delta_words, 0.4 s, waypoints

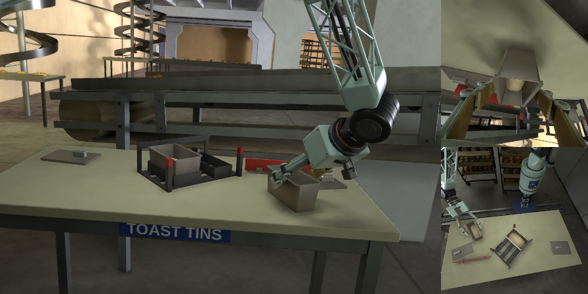R 229 352 977, -29 68 67, -92 0 -39, 101. Base. Camera 423, 2 27 96, 100 -6 0

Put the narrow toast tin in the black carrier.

R left 2 down 5 away 2 tipaway 0 open 1 B500500500
